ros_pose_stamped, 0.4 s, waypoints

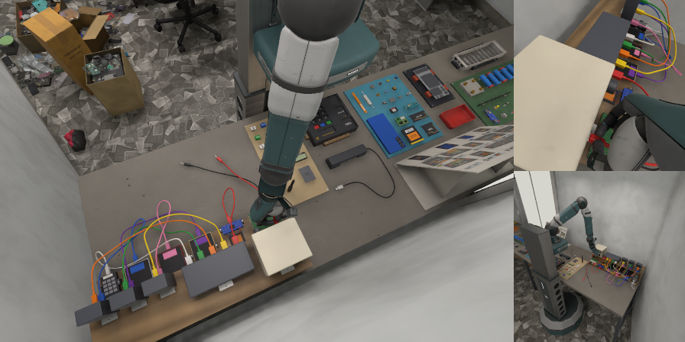R 410 -220 917, 36 44 -82, -12 -85 -51, 0, tips 16 36 107, 18 56 109, 6 45 63. Base. Camera 520 -355 1690, -33 18 -93, 40 92 3
pose: {position: {x: 0.4104, y: -0.2200, z: 0.9172}, orientation: {x: -0.949, y: 0.104, z: -0.162, w: 0.249}}
gripper: {position: 0.0000}
thumb: {thumb_x: 0.0156, thumb_y: 0.0355, thumb_z: 0.1065}
index: {index_x: 0.0184, index_y: 0.0558, index_z: 0.1094}
middle: {middle_x: 0.0064, middle_y: 0.0450, middle_z: 0.0627}
base: {forward: 0.0000, left: 0.0000, turn_left: 0.000}

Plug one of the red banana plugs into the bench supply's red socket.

pose: {position: {x: 0.4076, y: -0.2210, z: 0.9204}, orientation: {x: -0.949, y: 0.103, z: -0.162, w: 0.248}}
gripper: {position: 0.0092}
thumb: {thumb_x: 0.0163, thumb_y: 0.0292, thumb_z: 0.1063}
index: {index_x: 0.0174, index_y: 0.0638, index_z: 0.1084}
middle: {middle_x: 0.0064, middle_y: 0.0440, middle_z: 0.0687}
base: {forward: -0.0001, left: 0.0000, turn_left: 0.000}
